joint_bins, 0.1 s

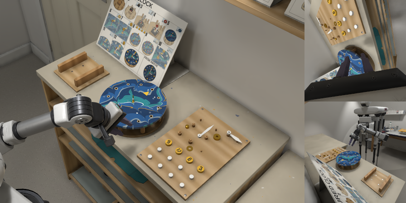R joints -80 78 67 134 104 83 -118, 689 62 111, 59 -18 -79, -72 31 -62, 34. Torso joints 584. Base. Camera 100 -437 1020, 58 39 -72, 57 -82 2

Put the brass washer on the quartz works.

148 138 132 115 116 138 121 79 128 128 128 128
